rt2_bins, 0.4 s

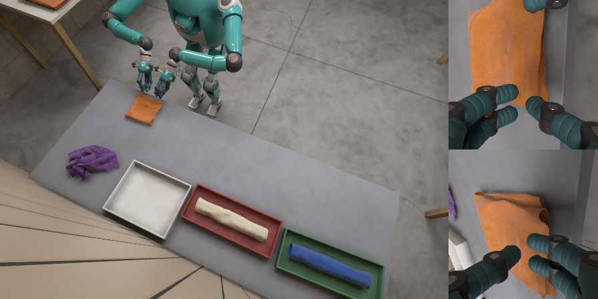R 588 -49 59, 72 18 -67, -68 1 -73, 5, tips 0 -11 145, 12 11 146, -12 12 146. L 581 54 55, 67 -17 -72, -73 1 -69, 6, tips 0 11 144, 12 -13 146, -12 -12 146. Base. Camera 1179 698 1116, -39 -16 -91, -42 91 2

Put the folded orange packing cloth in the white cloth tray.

0 144 130 127 127 161 129 244 128 128 127 128 128 128 128 127 128 139 131 124 129 153 129 246 128 131 129 128 127 129 128 126 129 128 128 128
